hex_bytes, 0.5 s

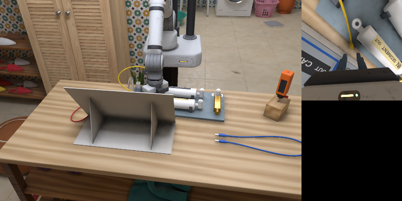R 2 730 964, 1 100 -4, 81 1 58, 30. Base. Camera 1597, -2 58 81, 100 3 0

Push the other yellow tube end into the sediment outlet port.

8568018827EF7E5800BAC800800800
